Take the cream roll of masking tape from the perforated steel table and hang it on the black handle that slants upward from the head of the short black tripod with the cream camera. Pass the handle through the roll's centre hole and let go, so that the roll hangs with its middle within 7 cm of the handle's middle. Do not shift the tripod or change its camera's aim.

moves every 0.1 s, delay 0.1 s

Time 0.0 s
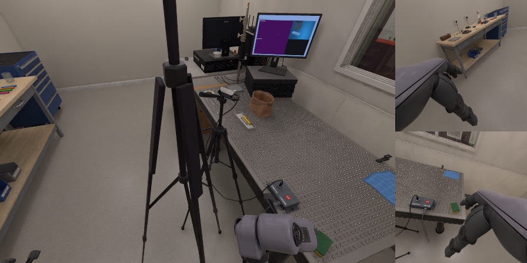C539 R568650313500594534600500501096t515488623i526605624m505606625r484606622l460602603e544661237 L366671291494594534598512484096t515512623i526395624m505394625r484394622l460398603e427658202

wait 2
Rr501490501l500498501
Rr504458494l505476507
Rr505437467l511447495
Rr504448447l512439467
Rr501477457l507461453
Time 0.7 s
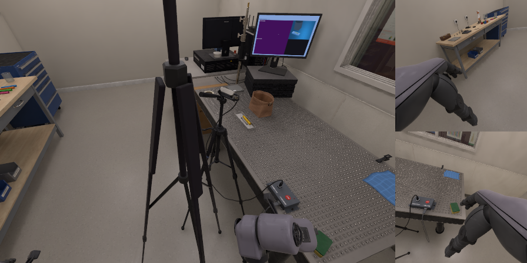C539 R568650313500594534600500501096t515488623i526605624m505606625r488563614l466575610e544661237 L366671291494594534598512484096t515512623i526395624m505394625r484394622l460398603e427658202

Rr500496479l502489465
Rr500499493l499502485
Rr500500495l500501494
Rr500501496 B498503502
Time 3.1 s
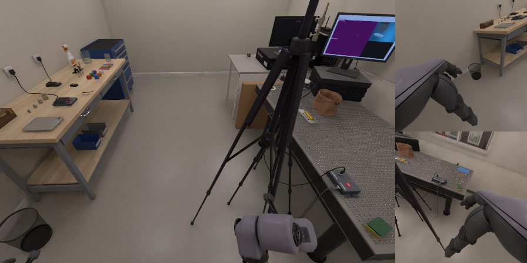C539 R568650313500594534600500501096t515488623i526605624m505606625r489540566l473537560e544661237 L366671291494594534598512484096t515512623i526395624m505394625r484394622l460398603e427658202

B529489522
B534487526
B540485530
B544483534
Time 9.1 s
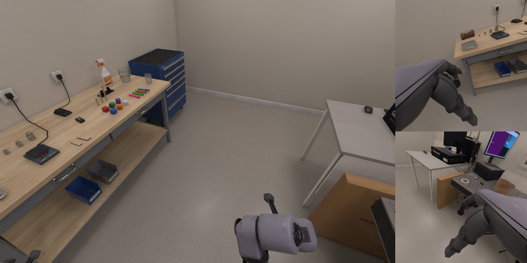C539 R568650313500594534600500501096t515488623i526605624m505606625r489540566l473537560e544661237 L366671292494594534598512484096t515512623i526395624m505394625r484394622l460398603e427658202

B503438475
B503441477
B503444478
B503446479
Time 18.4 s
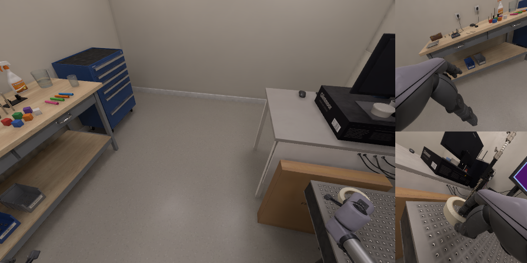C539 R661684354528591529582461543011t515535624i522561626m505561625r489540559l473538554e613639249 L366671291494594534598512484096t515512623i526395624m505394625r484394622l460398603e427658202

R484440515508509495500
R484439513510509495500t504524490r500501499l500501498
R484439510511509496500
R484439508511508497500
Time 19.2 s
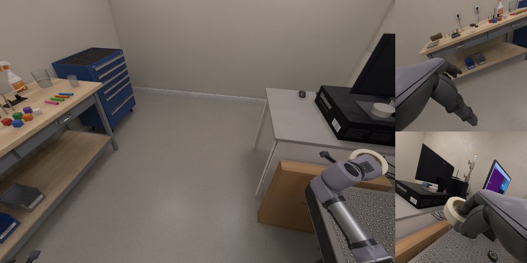C539 R647632363544577545584447509011t516535624i522561626m505561624r488542556l472539551e609635261 L366671291494594534598512484096t515512623i526395624m505394625r484394622l460398603e427658202

R482440502516502502500
R482441502516500503500
R481439501516499504500
R481441500516497505500
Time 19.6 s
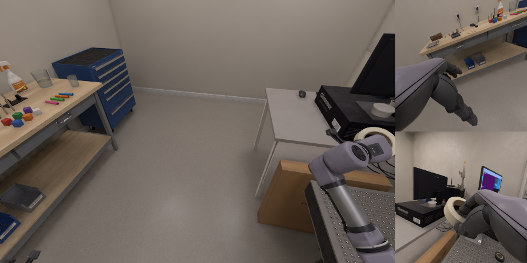C539 R639606365543567561586450495011t516535624i522561626m505561624r488542556l472539551e607631268 L366671291494594534598512484096t515512623i526395624m505394625r484394622l460398603e427658202

R481442499517496506500
R481441497518495506500
R481442496517494506500
R482443495517493506500
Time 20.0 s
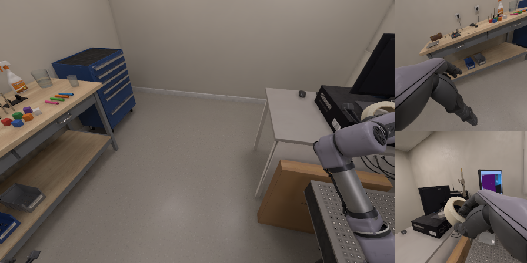C539 R631581365534553577591460488011t516535624i522561626m505560624r488542556l472539551e605625275 L366671291494594534598512484096t515512623i526395624m505394625r484394622l460398603e427658202

R484450495515493506500
R486457495513494505500
R488464495511495504500
R492475496509496503500
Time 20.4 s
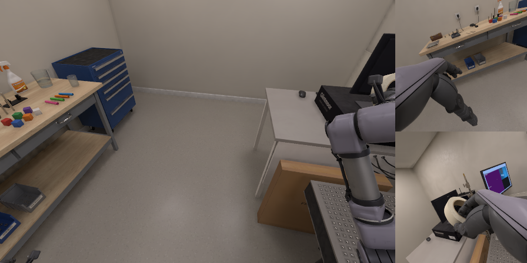C539 R623558363522537590595471489011t516535624i522561625m505560624r488542556l472539551e601619282 L366671291494594534598512484096t515512623i526395624m505394625r484394622l460398603e427658202

R495484497506497502500
R498492498
hold
hold
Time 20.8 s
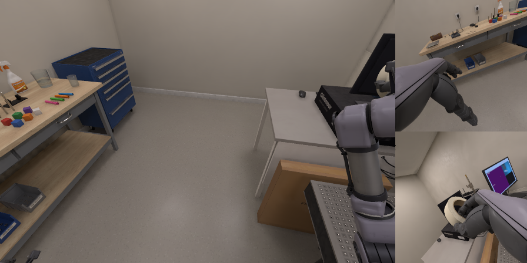C539 R621550362517529594596475491011t516535624i522561625m505560624r488542556l472539551e600616284 L366671291494594534598512484096t515512623i526395624m505394625r484394622l460398603e427658202

hold
B500501499
B499504496
Rt502525489m500491496r500501500l500501500 B498509492
B497515486
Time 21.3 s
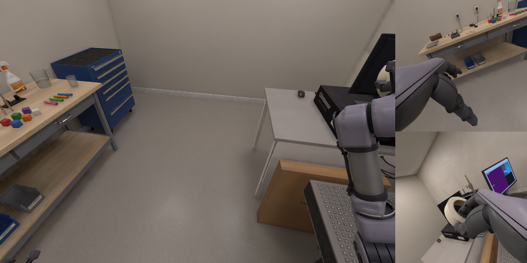C539 R621550362517529594596475491011t516535624i522561625m505560624r488542556l472539551e600616285 L366671292494594534598512484096t515512623i526395624m505394625r484394622l460398603e427658202

B497521481
B496527476
B495532471
B495536466
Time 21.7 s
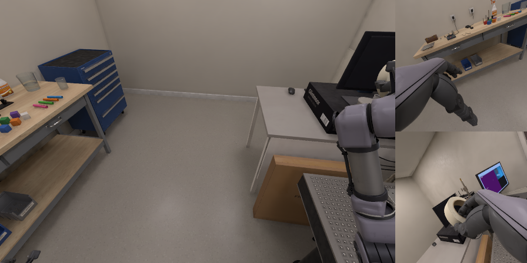C539 R621550362517529594596475491011t516535624i522561625m505560624r488543556l472540551e601616286 L366671292494594534598512484096t515512623i526395624m505394625r484394622l460398603e428658202

B494541462
B494546458
B493551453
R499501500 B493554450
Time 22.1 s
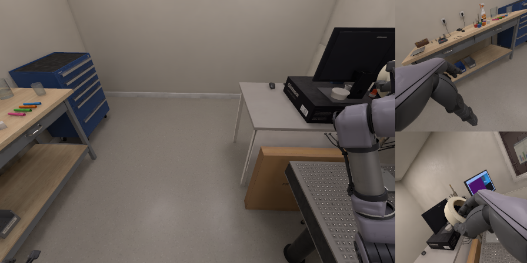C539 R621550362517530594596475491011t516535624i522561625m505560624r488543556l472540551e601616287 L366671291494594534598512484096t515512623i526395624m505394625r484394622l460398603e429658202

B493559445
B493562443
B492566440
B491568438
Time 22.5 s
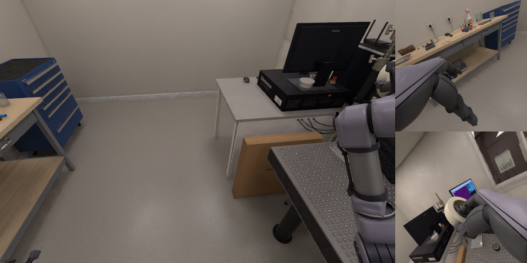C539 R621550362516529594596475491011t516535624i522561625m505560624r488543556l472540551e602616288 L366671291494594534598512485096t515512623i526395624m505394625r484394622l460398603e430658202

B491571434
B492573433
B492575431
B492574432
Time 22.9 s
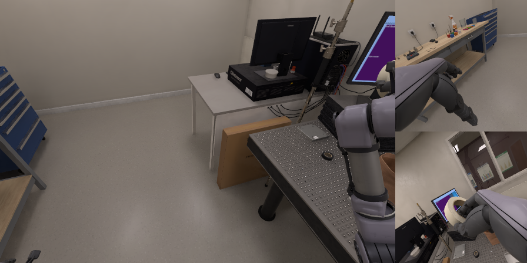C539 R621550362516529594596475491011t516535624i522561625m505560624r488543556l472540551e602616289 L366672291494594534598512485096t515512623i526395624m505394625r484394622l460398603e431658202

B492574432
B492575431
B491574432
B491574432
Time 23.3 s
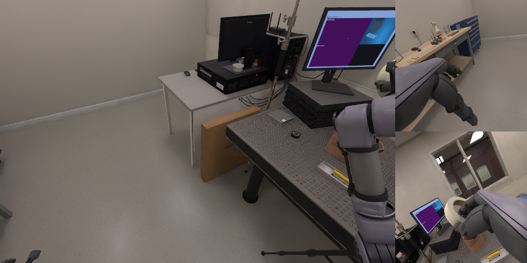C539 R621551362516530594596475491011t516535624i522561625m505560624r488543556l472540551e602616288 L366671291494594533598512485096t515512623i526395624m505394625r484394622l460398603e430658202

B492574432
B492571434
B492570435
Ri499483494m500492497 B492568437
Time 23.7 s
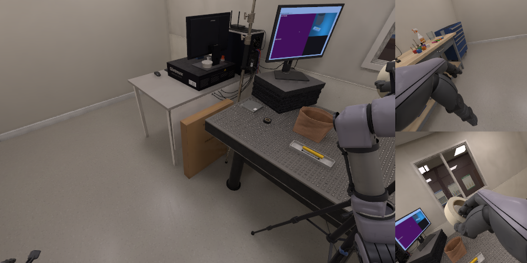C539 R621551362516529594596475491011t516535624i522561625m505560624r488543556l472540551e602616288 L366671291494594534598512484096t515512623i526395624m505394625r484394622l460398603e430658202

B492565440
B492563442
B493558447
B493554450
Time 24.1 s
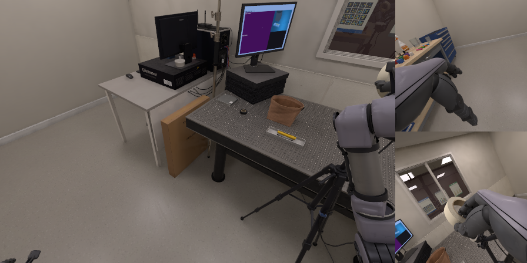C539 R621551362516529594596475491011t516535624i522561626m505560624r488543556l472540551e602616288 L366671291494594534598512484096t515512623i526395624m505394625r484394622l460398603e430658202

B493549454
B493546458
B494542462
B495536467
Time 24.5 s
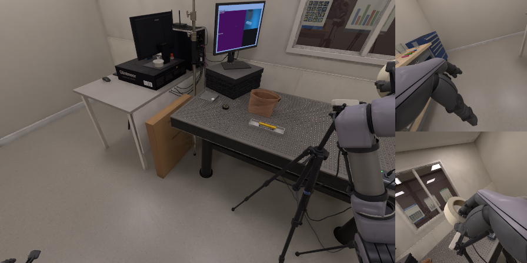C539 R621550362517529594596475491011t516535624i522561626m505560625r488543556l472540551e601616284 L366671291494594534598512484096t515512623i526395624m505394625r484394622l460398603e427658202

B496530471
B496526476
B496521480
B497515487
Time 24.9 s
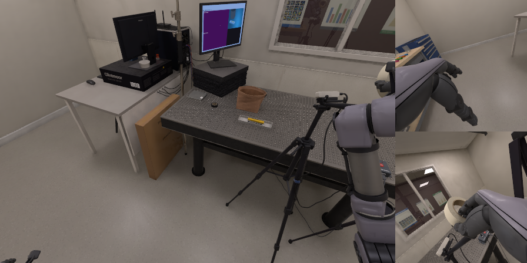C539 R621550362517529594596475491011t516535624i522561626m505561625r488543556l472540551e601616286 L366671291494594534598512484096t515512623i526395624m505394625r484394622l460398603e428658202

B499509492
hold
hold
hold
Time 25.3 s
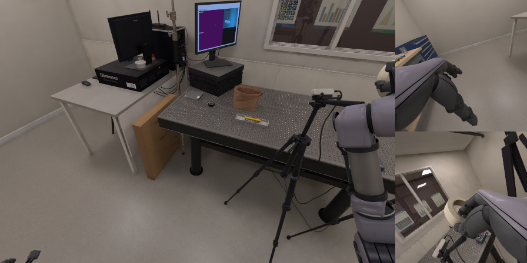C539 R621551362517529594596475491011t516535624i522561626m505561625r488543556l472540551e601616284 L366671291494594534598512484096t515512623i526395624m505394625r484394622l460398603e427658202

hold
hold
hold
hold
R501512500501499499500
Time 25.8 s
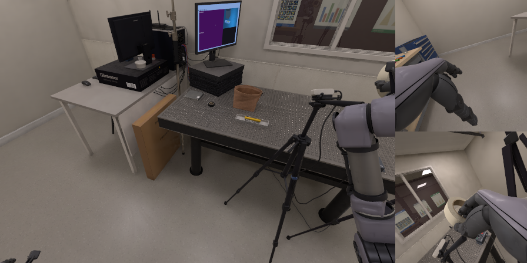C539 R621551362517529594596475491011t516535624i522561626m505561625r488543556l472540551e600616284 L366671291494594534598512484096t515512623i526395624m505394625r484394622l460398603e427658202

R502524501501497498500
R503535502501496498500
R503539503502495498500
R503540506502495498500
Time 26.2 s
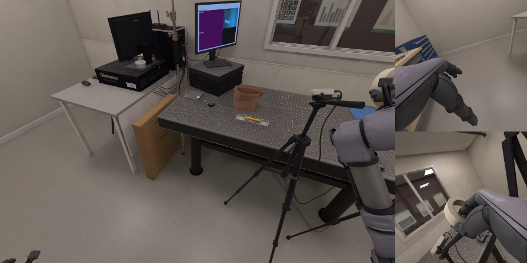C539 R621559363514528595596473493011t516535624i522561626m505561625r488543556l472540551e609620276 L366671291494594534598511484096t515512623i526395624m505394625r484394622l460398603e427658202

R502535509501496498500
R500525511500497499500
R499517511500498499500
R499508507
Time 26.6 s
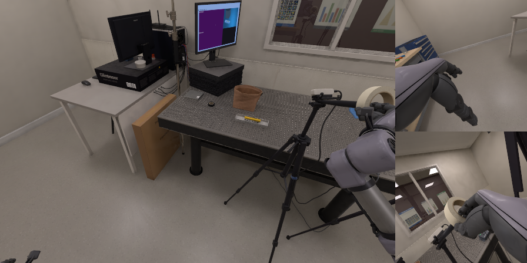C539 R622574366510526596596471498011t516535624i522561626m505561625r488543556l472540551e619622264 L366671291494594534598512484096t515512623i526395624m505394625r484394622l460398603e427658202

R500503503
hold
hold
R500505510
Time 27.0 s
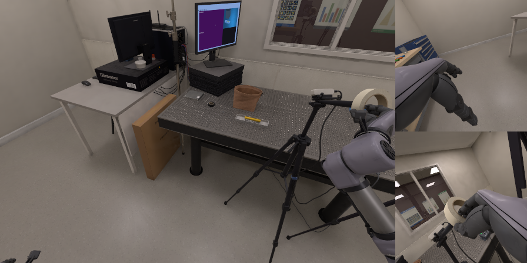C539 R622576368509526596595470499011t516535624i522561626m505561625r488543556l472540551e617624264 L366671291494594534598512484096t515512623i526395624m505394625r484394622l460398603e427658202

R499510521501501500500
R497513528
R496514529
R496515530
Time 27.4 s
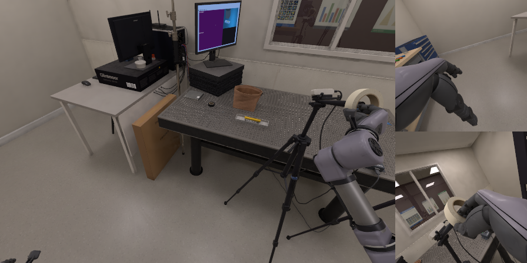C539 R621580375510525596595470498011t516535624i522561626m505561625r488543556l472540551e608629269 L366671291494594534598512484096t515512623i526395624m505394625r484394622l460398603e427658202

R496515531
R495515531
R496515530
R497516530500499500500
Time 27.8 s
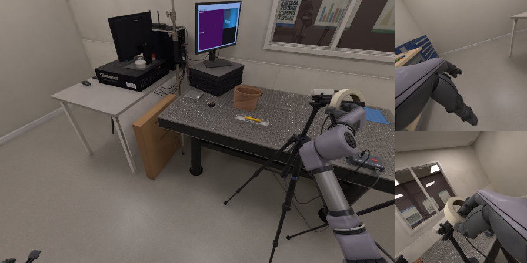C539 R619586389510525596595470498011t516535624i522561626m505561625r488543556l472540551e595630277 L366671291494594534598512484096t515512623i526395624m505394625r484394622l460398603e427658202

R498518530500498500500
R500520526500497500500
R502522522500495500500
R504520516501494500500
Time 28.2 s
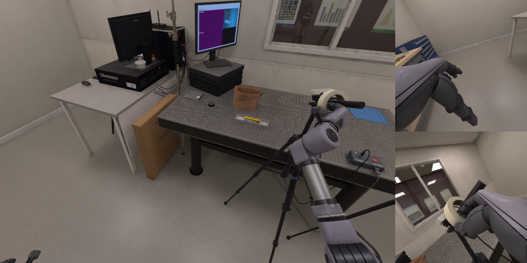C539 R618592400508525596595470500011t516535624i522561626m505561625r488543556l472540551e588628283 L366671291494594534598512484096t515512623i526395624m505394625r484394622l460398603e427658202

R505517511501494500500
R505513507500495500500
R503511505500496500500
R503509505500496500500
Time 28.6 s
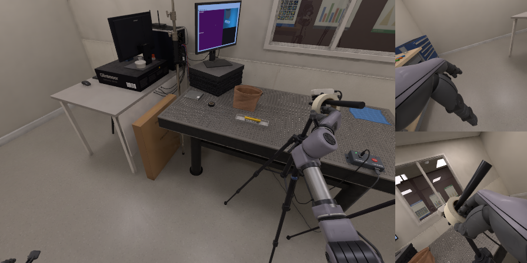C539 R619601407499525597595470508011t516535624i522561626m505561625r488543556l472540551e589627283 L366671291494594534598512484096t515512623i526395624m505394625r484394622l460398603e427658202

R503509504500496500500
R502505503
hold
Rt505525489
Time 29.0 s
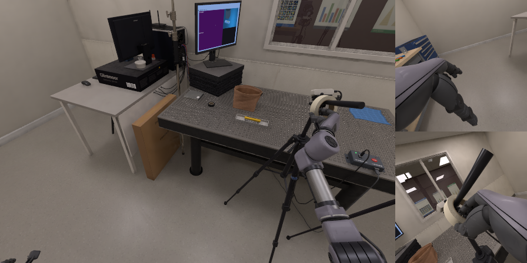C539 R620604408495525597595470513011t515535624i522560625m505561625r488543556l472540551e590627283 L366671291494594534598512484096t515512623i526395624m505394625r484394622l460398603e427658202

hold
Rt504519493i499488496m500493497
Rt501507498i500496499m500498499
Rt499500500i500501500m500501500
Rt499500500
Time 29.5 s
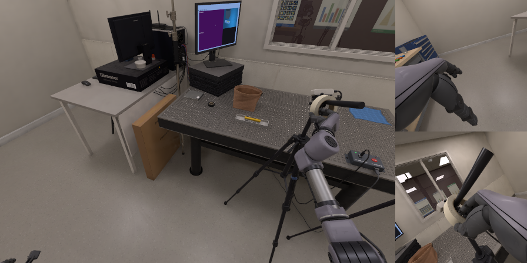C539 R620604408495524597595470513011t515534624i522561626m505562625r488543556l472540551e590627283 L366671291494594534598512484096t515512623i526395624m505394625r484394622l460398603e427658202

Rt500499500
Ri500500499m500500499
Rt500497500i500502500m500502500
Rt500493500i501507500m500507500r500499503l500499502
Rt500490500i501510500m500511500r500498506l500499504
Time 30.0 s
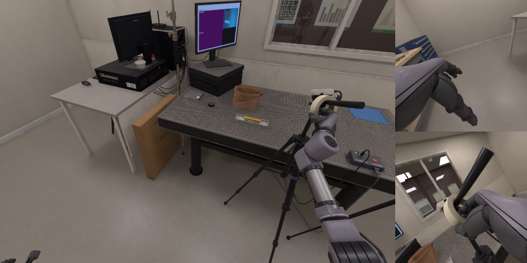C539 R620604408494525597595470513016t515532624i522563625m505564625r488543556l472540551e590627283 L366671291494594534598512484096t515512623i526395624m505394625r484394622l460398603e427658202

Ri501507500m500508500r500497507l500499504
Ri500503500m500502500r500499505l500499505
Rm500498500r500500504l500499504
Ri500499500l500499504
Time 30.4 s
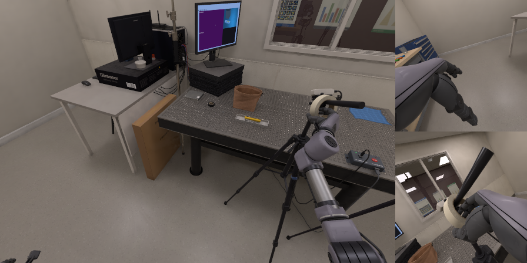C539 R620605408494525597595470513034t515523624i523572626m505574625r489540563l473539556e590627283 L366671291494594534598512484096t515512623i526395624m505394625r484394622l460398603e427658202

Rr500500502
hold
hold
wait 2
R501500498
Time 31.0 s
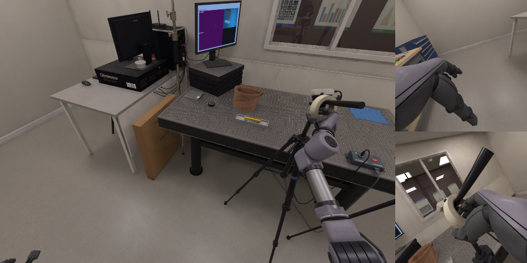C539 R620604408494525597595470513034t515523624i523571626m505571625r489540566l473538560e590627283 L366671291494594534598512484096t515512623i526395624m505394625r484394622l460398603e427658202

R502496491
R503493481
R498492472
R491493468
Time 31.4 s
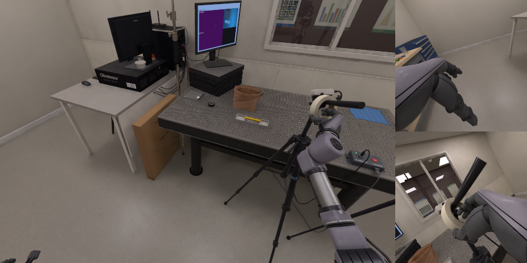C539 R621602403495525597595470513034t515523624i523571626m505571625r489540566l473538560e593629280 L366671291494594534598512484096t515512623i526395624m505394625r484394622l460398603e427658202

R480496470
R473498475
R472500480
R475500484
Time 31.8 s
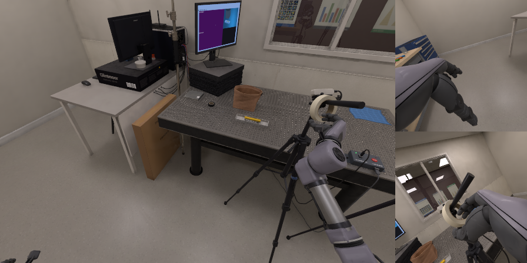C539 R612601391495525597595470513034t515523624i523571626m505571625r489540566l473538560e598635271 L366671291494594534598512484096t515512623i526395624m505394625r484394622l460398603e427658202

R480501488
R486500491
R492500495
hold
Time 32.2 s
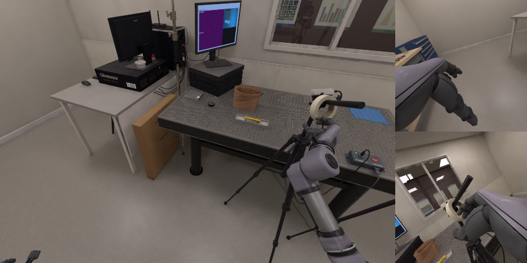C539 R605601386495525597595470513034t515523624i523571626m505571625r489540566l473538560e595640268 L366671291494594534598512484096t515512623i526395624m505394625r484394622l460398603e427658202

hold
hold
hold
hold
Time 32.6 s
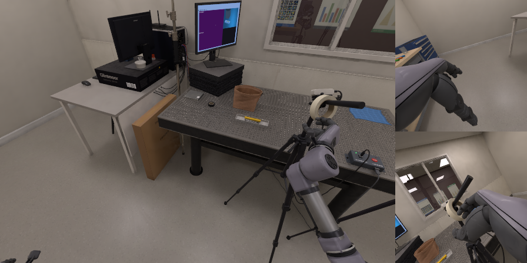C539 R605601386495525597595470513034t515523624i523571626m505571625r489540566l473538560e594640268 L366671291494594534598512484096t515512623i526395624m505394625r484394622l460398603e427658202

hold
hold
hold
hold
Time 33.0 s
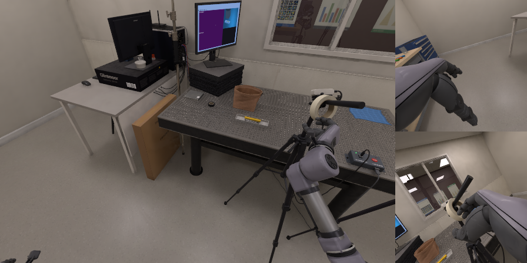C539 R605601386494525597595470513034t515523624i523571626m505571625r489540566l473538560e594640268 L366671291494594534598512484096t515512623i526395624m505394625r484394622l460398603e427658202

done
